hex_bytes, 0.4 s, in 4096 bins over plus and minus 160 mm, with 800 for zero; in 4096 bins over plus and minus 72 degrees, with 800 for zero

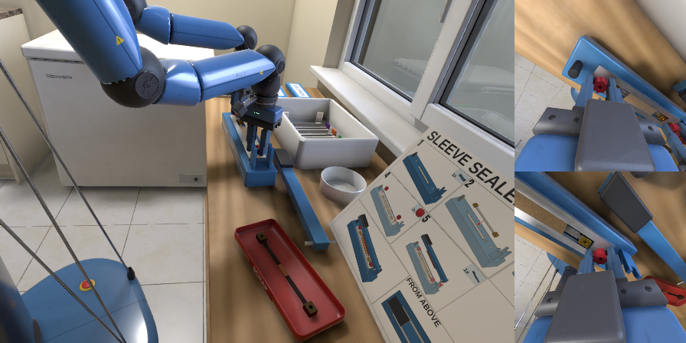R 44 390 715, 0 100 0, 88 0 -48, 27. L -18 390 951, 0 100 0, 64 0 -77, 27. Base. Camera 1255, 6 54 84, 99 -11 0

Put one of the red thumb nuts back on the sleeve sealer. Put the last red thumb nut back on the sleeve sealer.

8097F58017FF801D51FFF8018018008047F5D59FFF800800800
